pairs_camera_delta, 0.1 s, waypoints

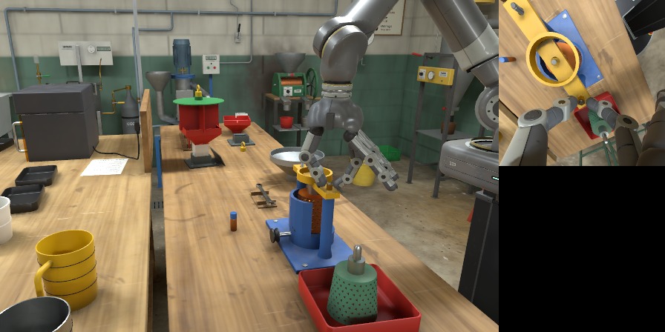R 176 27 850, 0 95 30, 93 11 -35, 14, tips 0 -20 176, 30 125 156, 0 17 178, -30 125 157. Camera 486, 0 -95 -30

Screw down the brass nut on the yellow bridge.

position x=-1 y=+1 z=+0 rotation rx=-0.2 ry=-4.1 rz=-1.4 grip=-14 thumb thumb_x=+0 thumb_y=+1 thumb_z=-1 index index_x=+0 index_y=+0 index_z=+0 middle middle_x=+0 middle_y=-6 middle_z=+0 ring ring_x=+0 ring_y=+0 ring_z=+0
